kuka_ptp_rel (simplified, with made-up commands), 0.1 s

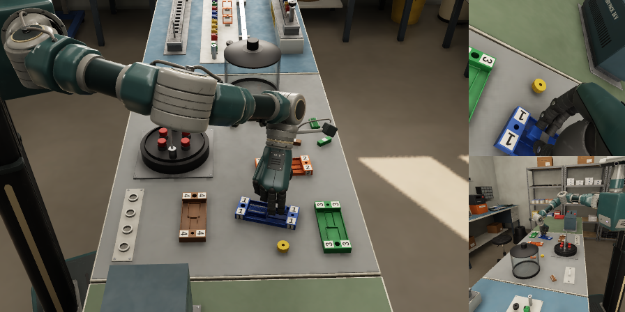R joints 98 55 -126 87 -98 95 -21, 476 -413 38, 0 -1 -100, -60 -80 0, 9, tips 15 33 124, 23 58 125, 6 57 125, -10 43 56, -22 41 51. Torso joints 736. Base. Camera 106 -1089 832, 28 71 -65, 93 -37 0

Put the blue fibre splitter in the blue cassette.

PTP_REL {A1 -0.60, A2 -0.38, A3 -0.17, A4 -0.39, A5 -0.33, A6 -0.44, A7 -0.90}
GRIP(0.0)
